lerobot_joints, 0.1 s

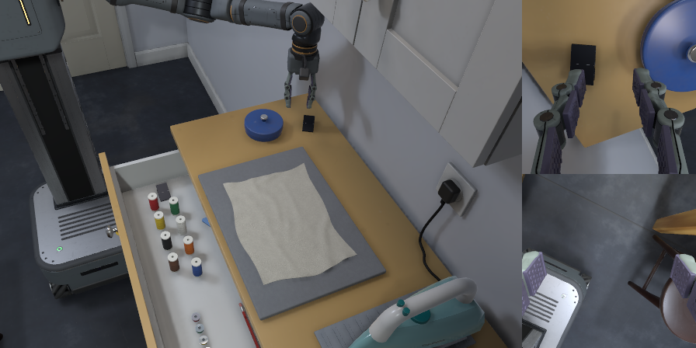R joints 4 9 116 19 -99 163, 488 -200 832, 32 19 -93, 42 -91 -4, 106. L joints 29 68 57 62 -99 -55, 433 672 947, 10 -4 -99, -41 -91 0, 44. Torso joints 682. Camera 1310 167 1739, -62 28 -74, 38 92 3
{"right_j1.pos": 3.5, "right_j2.pos": 8.5, "right_j3.pos": 116.1, "right_j4.pos": 19.3, "right_j5.pos": -99.3, "right_j6.pos": 163.1, "right_grip.pos": 100, "left_j1.pos": 28.6, "left_j2.pos": 68.1, "left_j3.pos": 56.7, "left_j4.pos": 61.7, "left_j5.pos": -98.9, "left_j6.pos": -54.6, "left_grip.pos": 41, "t1.pos": 681.7}

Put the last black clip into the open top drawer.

{"right_j1.pos": 3.4, "right_j2.pos": 8.4, "right_j3.pos": 116.3, "right_j4.pos": 19.1, "right_j5.pos": -99.3, "right_j6.pos": 163.1, "right_grip.pos": 100, "left_j1.pos": 29.9, "left_j2.pos": 68.2, "left_j3.pos": 56.8, "left_j4.pos": 61.2, "left_j5.pos": -100.2, "left_j6.pos": -54.6, "left_grip.pos": 41, "t1.pos": 672.1}
